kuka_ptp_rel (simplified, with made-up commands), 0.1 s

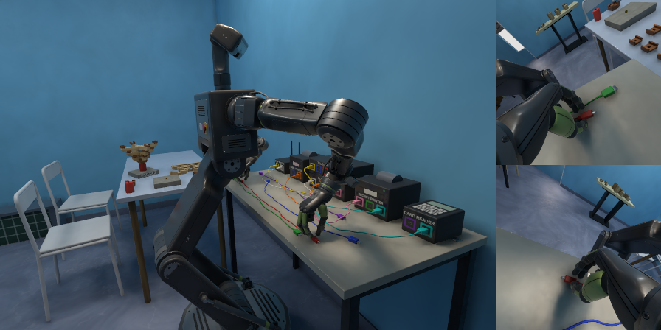R joints 82 75 -123 120 -85 82 57, 184 -358 26, -2 -13 -99, -98 20 0, 11, tips 16 36 122, 23 62 124, 6 63 124, -10 40 65, -21 39 59. L joints 80 67 -122 121 -86 83 58, 199 333 24, -1 14 -99, 100 6 0, 21, tips 15 -29 125, 24 -65 126, 6 -65 125, -10 -40 66, -22 -39 59. Torso joints 431. Base. Camera -274 -994 444, 35 91 -24, 93 -37 -5

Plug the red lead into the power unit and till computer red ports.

R: PTP_REL {A1 -0.34, A2 -0.25, A3 -0.12, A4 -0.27, A5 -0.17, A6 -0.42, A7 -0.04}
R: GRIP(18.8)
R: SET_thumb({thumb_x -0.3, thumb_y -6.2, thumb_z 1.7})
R: SET_index({index_x 1.1, index_y 3.3, index_z 1.0})
R: SET_middle({middle_x 0.0, middle_y 2.4, middle_z 1.2})
R: SET_ring({ring_x 0.0, ring_y 0.1, ring_z 1.8})
R: SET_little({little_x -0.3, little_y 0.3, little_z 1.0})
L: PTP_REL {A1 -0.31, A2 -0.17, A3 -0.05, A4 -0.24, A5 -0.18, A6 -0.29, A7 -0.05}
